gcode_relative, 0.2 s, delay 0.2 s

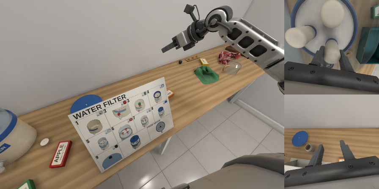R 566 -286 364, 66 38 -65, 50 -87 0, 47. L 457 593 221, 0 0 -100, -100 -1 0, 41. Base. Camera 117 -23 577, 66 -20 -73, -29 -96 0

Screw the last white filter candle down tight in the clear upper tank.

T2 G91 G1 X0.2 Y0.6 Z-0.2 A0.0 B0.0 C-23.8 S30.3
